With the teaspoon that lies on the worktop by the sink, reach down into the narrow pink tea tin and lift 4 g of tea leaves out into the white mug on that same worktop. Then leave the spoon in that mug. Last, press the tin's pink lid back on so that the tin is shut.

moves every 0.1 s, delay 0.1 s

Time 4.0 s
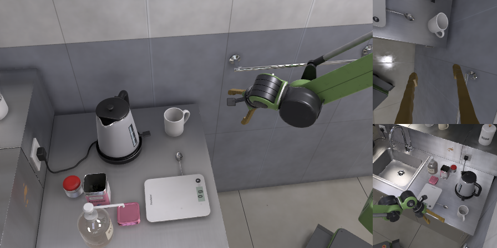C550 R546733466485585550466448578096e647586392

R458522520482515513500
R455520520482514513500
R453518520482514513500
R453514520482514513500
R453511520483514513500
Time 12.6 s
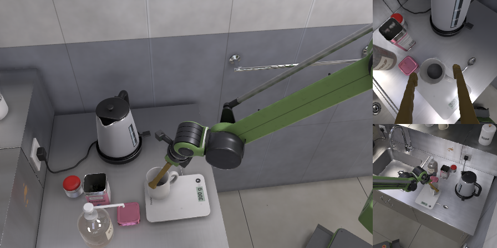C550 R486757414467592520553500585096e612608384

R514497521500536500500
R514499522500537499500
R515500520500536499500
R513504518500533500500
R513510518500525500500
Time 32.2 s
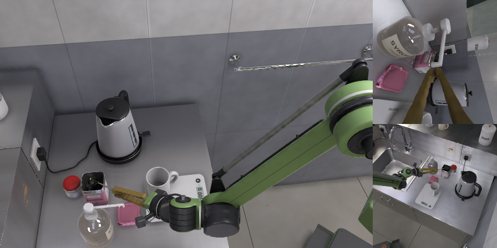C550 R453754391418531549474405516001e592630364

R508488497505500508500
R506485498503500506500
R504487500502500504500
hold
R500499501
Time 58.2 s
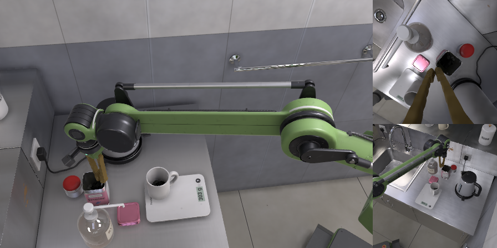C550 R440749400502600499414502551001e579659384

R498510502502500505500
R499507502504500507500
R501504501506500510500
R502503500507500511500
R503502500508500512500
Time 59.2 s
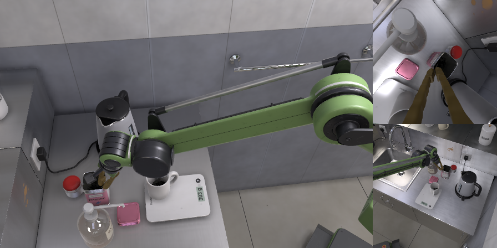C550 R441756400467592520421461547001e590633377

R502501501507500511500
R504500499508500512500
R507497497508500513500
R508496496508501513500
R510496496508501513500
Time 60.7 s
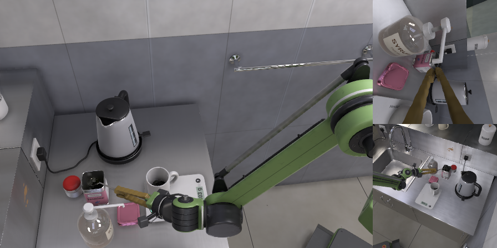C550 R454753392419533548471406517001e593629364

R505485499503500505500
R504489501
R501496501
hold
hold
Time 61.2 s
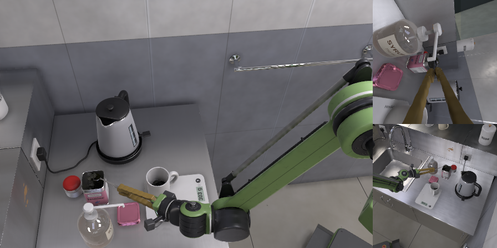C550 R456749391417526549477404513001e594627364

hold
R502499501
R511498500500502500500
R522498500500505500500
R529497499500507500500
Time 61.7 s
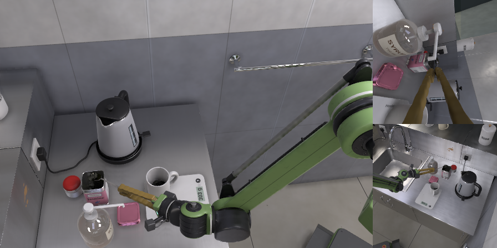C550 R459748391418526551478404514001e595626363

R532497499499508500500
R533497500499508500500
R533498501500508499500
R532499500500508499500
R532499500500508500500
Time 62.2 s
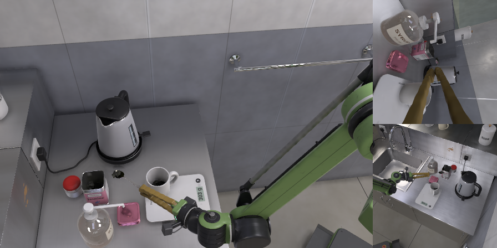C550 R476747390426527562479404517001e599621358

R532499501500508500500
R532500501500508500500
R532501501500508500500
R530501501499508499500
R524500501497506497500
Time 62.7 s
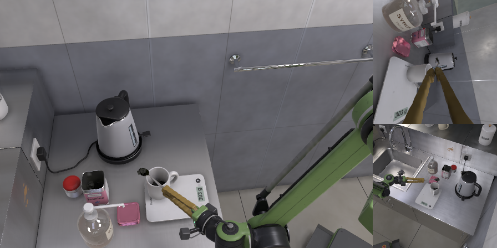C550 R494748390436527572482404520001e602618354

R517498501495504496500
R508495503492502493500
R500491505488501490500
R496488507484500488500
R494486508482499486500
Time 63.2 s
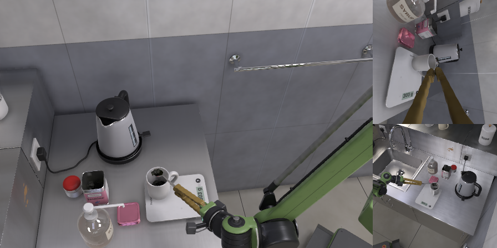C550 R499745391445546569471411536001e613606358

R493485511481499485500
R491485512481500485500
R490485514480500485500
R489487514480499486500
R488488516481499486500
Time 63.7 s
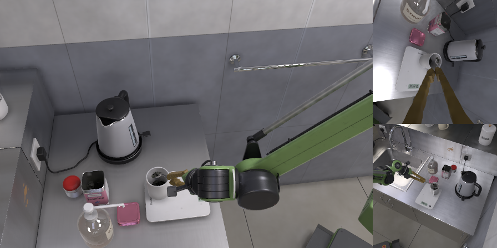C550 R494737397465582545449443564001e625596370

R487490517481500486500
R487492516482500486500
R489493516483500487500
R490495514486500489500
R492497512489500492500
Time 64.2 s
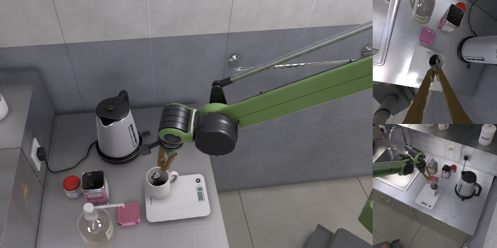C550 R487733405489598514438483577001e617603381

R495498509492500494500
R496499506494500496500
R498500504497500498500
hold
hold
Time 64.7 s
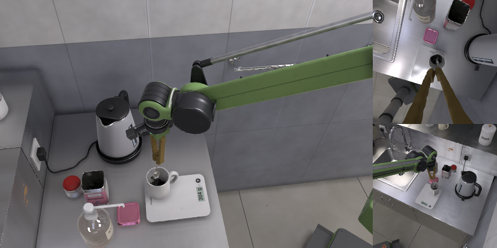C550 R485732409498600502437497578001e612608385

hold
hold
hold
R502503498503500502500
R504509494508500504500
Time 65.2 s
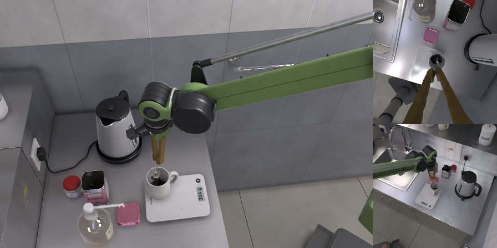C550 R485733408497600504437495578001e613607384

R508516492512500507500
R510522492513500510500
R509523493513500510500
R507521494512500509500
R505520495510500508500
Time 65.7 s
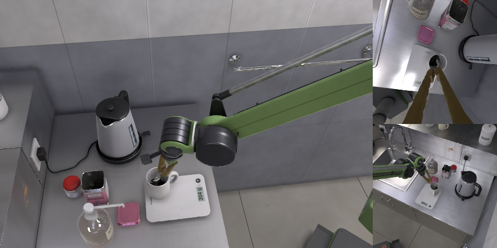C550 R489745404480594527441466573001e616603376

R504519497508500507500
R504516499506500505500
R502513499505500503500
R501507500503500502500
hold
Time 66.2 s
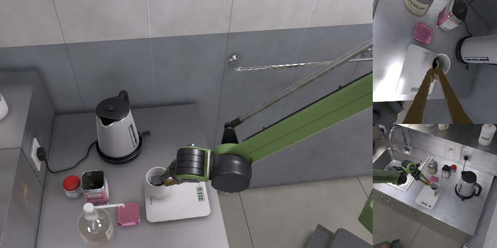C550 R490753402472588538444453568001e613605373

R501500502
hold
hold
hold
R501499501500500500518
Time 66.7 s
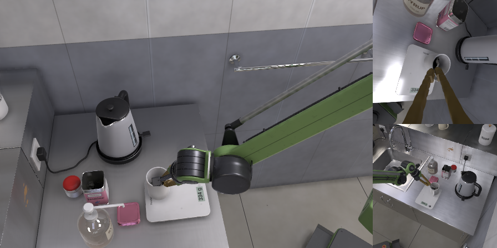C550 R490753402472588538444453569001e613605373

hold
hold
hold
hold
hold
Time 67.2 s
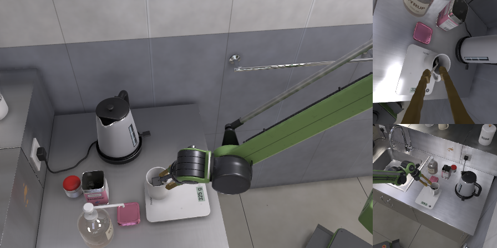C550 R490753402472588538444453569024e613605373

hold
hold
hold
R504488497500500500540
R507478493499501501540
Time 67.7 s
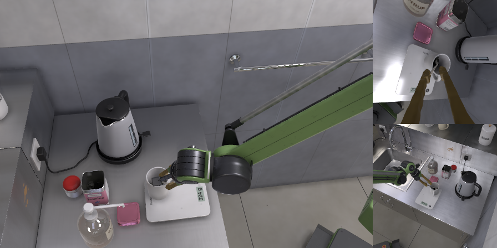C550 R491751402472588538444453569024e614604373

R506480496496507503540
R501489502492514505540
R498496507488520507540
R497499509485525509540
R495502511483528510540
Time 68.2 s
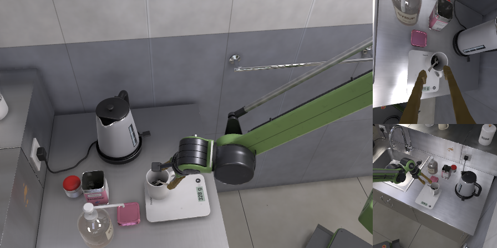C550 R491745402472591530473462589055e619601375

R494505513482530510540
R495504513483529510500
R495503512485526509500
R496502509487521508500
R497501508490517507500
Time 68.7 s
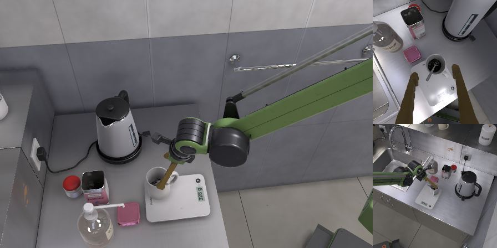C550 R488748409468593516529493595095e617603381

R498501507493512505500
R499501504496507503500
R500500503498504501500
hold
hold
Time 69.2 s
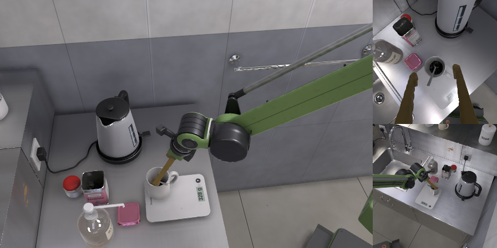C550 R487748410466593515539500592095e617603383

hold
hold
hold
hold
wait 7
R497509503
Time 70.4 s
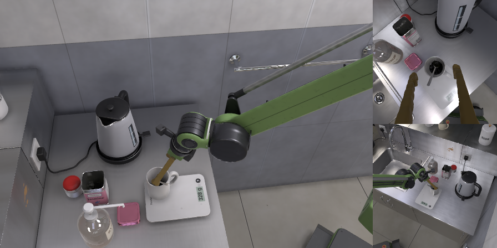C550 R487748410466593515539500592095e617603383

R494518504
R491524505
R491525506
R492523505
R493520504
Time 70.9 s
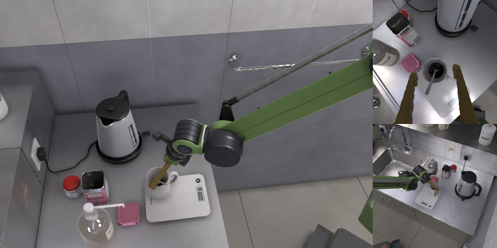C550 R483760412466593515539500592095e608611385

R495516503
R495513504
R497508503
R500502501
hold
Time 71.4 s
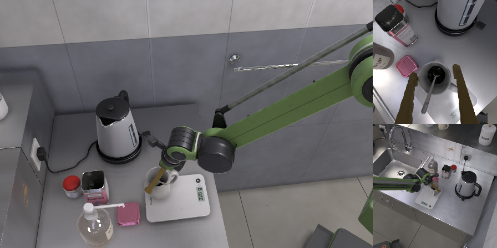C550 R480767413466593515539500592095e604616386

hold
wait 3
R501499501500500500460
R501499501500500500460
R501499501500500500460
R500500501500500500460
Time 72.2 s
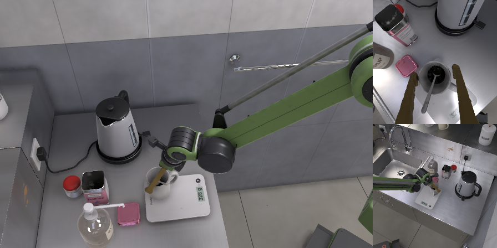C550 R480767413466593515539499592086e605616386

R500500501500500500460
R500500501500500500490
R500500501499500500490
R500500501499500500490
hold
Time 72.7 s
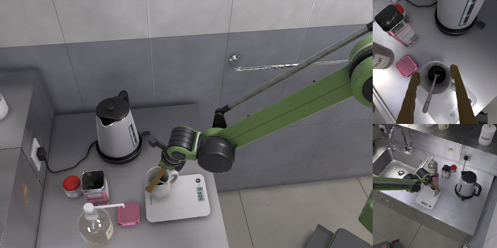C550 R480767413466593514539500592084e604616386

hold
hold
hold
R501491504
R502481507
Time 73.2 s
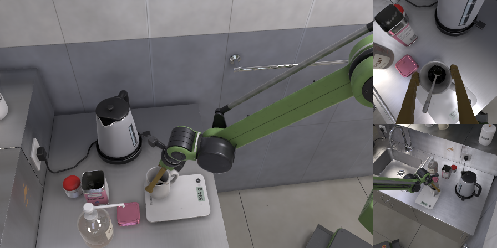C550 R480765413466593514539500592084e605615386

R503478508
R502480507
R501488504
R501495502
hold
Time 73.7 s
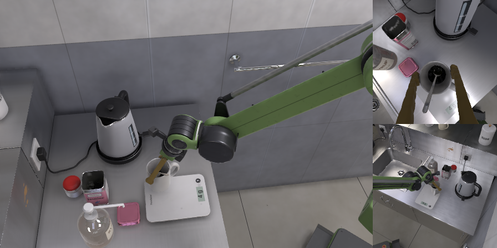C550 R481758416466593514539500592084e609611387

hold
hold
hold
hold
hold
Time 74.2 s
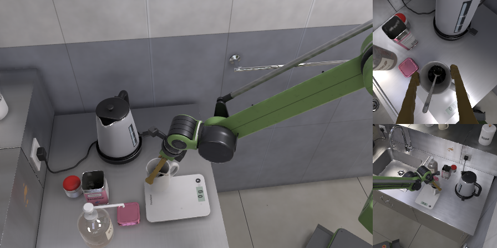C550 R481758416466593514539500592084e609611387

R506497513500499500500
R511496527500498500500
R516495540500497500500
R518494546500497500500
R518495549500497500500
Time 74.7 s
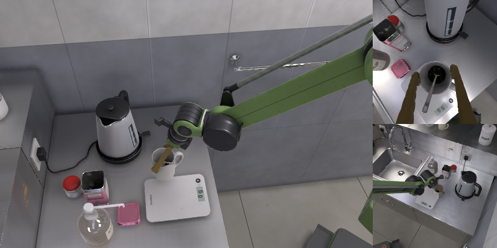C550 R486757431465593513535500594084e612610394

R517495551500497500500
R513497551501496500500
R510498551501496500500
R506500552500497500500
R503501552500497500500
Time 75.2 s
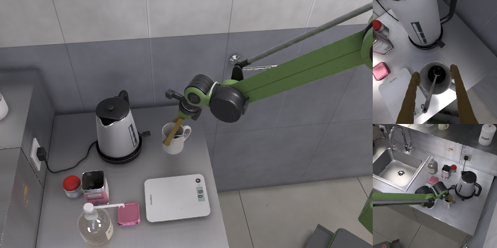C550 R493756459464593510528500596084e615612408

R501502553501497500500
R500504551501497500500
R499512546501497500500
R499520539500498500500
R500524523500499500500
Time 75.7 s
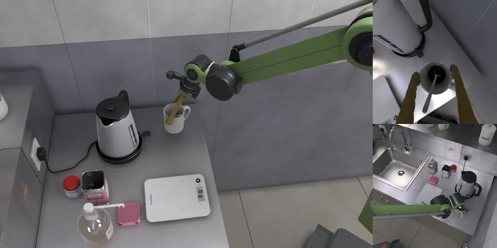C550 R492762486464593508523500597084e613624422

R502524507
R501519499
R501511499
R501504501
hold
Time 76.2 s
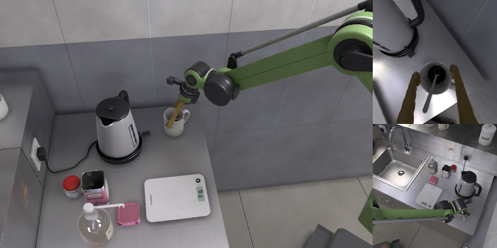C550 R492771487464593508522500597084e610629425

hold
R501499500500500500512
R501500500
hold
hold
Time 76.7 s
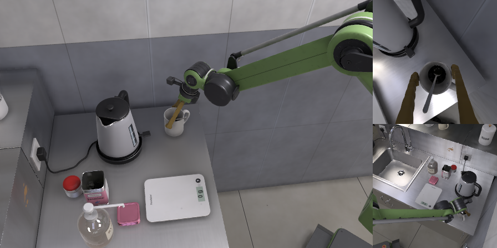C550 R492771487464593509523500597096e609629424

hold
hold
hold
hold
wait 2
R506487500
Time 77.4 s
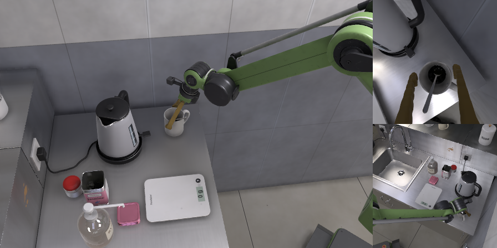C550 R492771487464593509523500597096e609629424

R511472497
R513461490500499500500
R510461481500497500500
R498475467500495499500
R487492456500494498500
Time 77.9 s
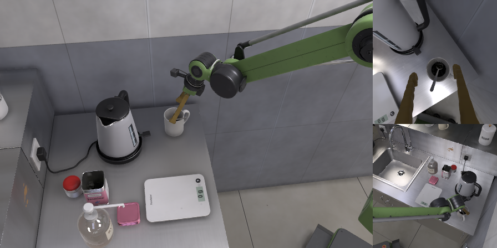C550 R497755480464593508520500598096e617616417

R480502451500494498500
R481502450500493498500
R482502451500493498500
R480503450500493498500
R480503450500493498500
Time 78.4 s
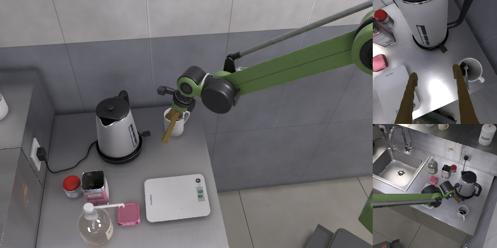C550 R486756453467594504507498600096e611615405

R480502450500493498500
R480502450499493499500
R480502450499493499500
R480502451500493498500
R480505451500493498500
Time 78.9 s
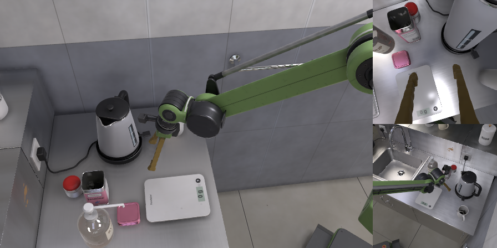C550 R475757424471596501494497600096e604618393

R481510452499494498500
R482515455499496497500
R481524459499498497500
R482529462499499496500
R487524471499500497500
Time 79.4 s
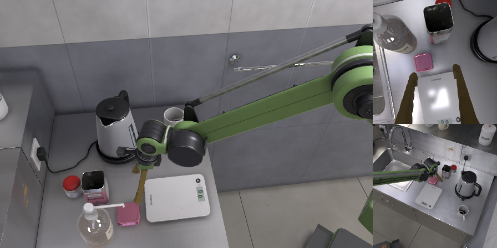C550 R464767398476597498486498599096e594629383

R492517480499500498500
R496509490
hold
R501499502499500500500
hold
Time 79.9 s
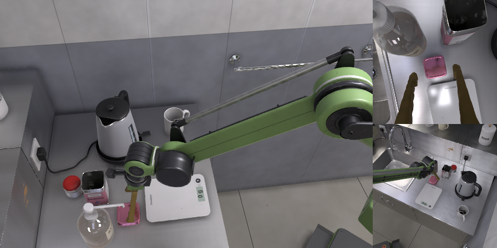C550 R460774391479598498486499599096e591633381

R500501501500500500496
R496508501
R493515500
R493518500499501500500
R495518500
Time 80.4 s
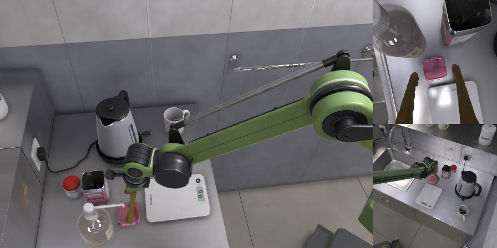C550 R458778391480598497486500599092e587639381

R498516501
R499515501
R500513501
R501511501
R501506501
